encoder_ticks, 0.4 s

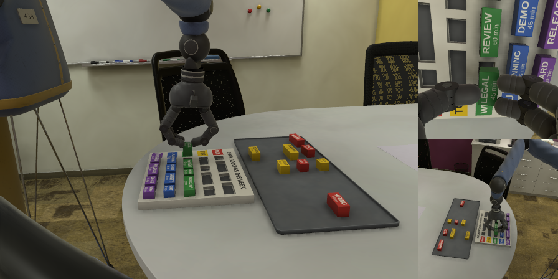R joints 100 40 -113 121 -71 5 -16, 597 -164 65, -12 5 -99, -99 -11 11, 17, tips 0 -20 159, 15 19 160, -15 19 160. Torso joints 640. Base. Camera 691 -1073 359, -4 96 -29, 100 3 -3
3183,2499,763,3426,1244,2102,1861,17,0,-20,159,15,19,160,-15,19,160,640,0,0,2048

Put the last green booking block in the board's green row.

3167,2493,758,3419,1248,2085,1859,2,0,-18,157,15,17,159,-15,16,159,640,0,0,2048
